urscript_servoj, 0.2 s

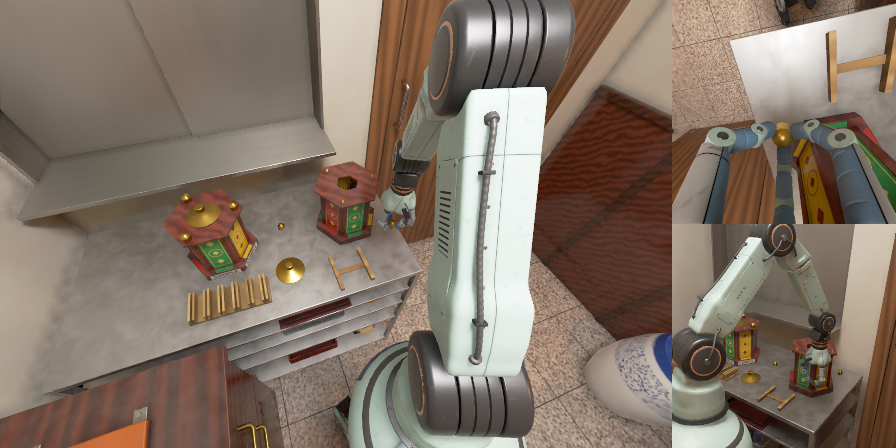R joints 36 29 116 7 30 -75, 357 -260 121, 1 0 -100, 83 56 1, 18, tips 0 -18 145, 14 8 144, -14 8 144. Torso joints 310. Base. Head -34 51. Camera 32 167 756, 52 -35 -78, -56 -83 0
servoj([0.6200, 0.5091, 2.0198, 0.1152, 0.5279, -1.3163])
rq_move(223)
set_thumb([0.000, -0.018, 0.145])
set_index([0.014, 0.008, 0.144])
set_middle([-0.014, 0.008, 0.144])
set_torso([0.310])
set_base([0.000, 0.000, 0.0000])
set_head([-0.5961, 0.8983])

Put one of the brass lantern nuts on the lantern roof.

servoj([0.5974, 0.4289, 2.0125, 0.0897, 0.6142, -1.5992])
rq_move(249)
set_thumb([0.000, -0.006, 0.139])
set_index([-0.001, 0.000, 0.135])
set_middle([0.001, 0.000, 0.135])
set_base([0.000, 0.000, -0.0001])
set_head([-0.5936, 0.8981])
